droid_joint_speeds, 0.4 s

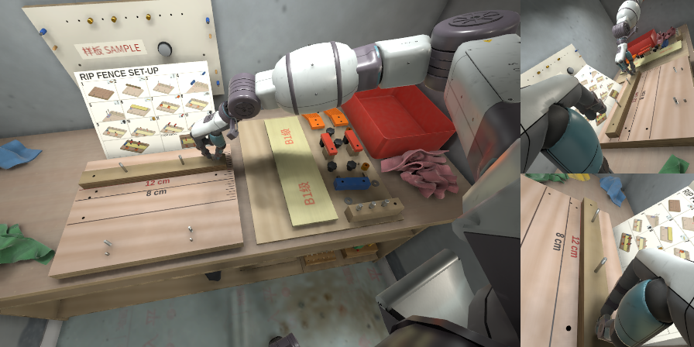R joints 97 53 -103 111 67 -38 19, 648 -120 97, -1 1 -100, 67 74 0, 0, tips 22 44 153, 24 71 155, 9 56 79. L joints 44 54 0 78 108 -98 -70, 635 513 241, 9 -33 -94, -22 91 -35, 119, tips 21 14 152, 30 -130 154, 6 -130 154. Torso joints 530. Base. Head -27 54. Camera 141 -34 657, 53 -27 -81, -46 -89 0

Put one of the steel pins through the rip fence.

[0.02, -0.01, -0.05, -0.01, -0.02, 0.04, 0.02, 1.00, 0.000, 0.000, 0.000, 0.000, 0.000, 0.000, 0.000, 0.000, 0.000, 0.00, 0.00, 0.00, 0.00, 0.00, 0.00, 0.00, 0.00, 0.000, 0.000, 0.000, 0.000, 0.000, 0.000, 0.000, 0.000, 0.000, -0.001, 0.000, 0.000, 0.000, 0.00, 0.00]
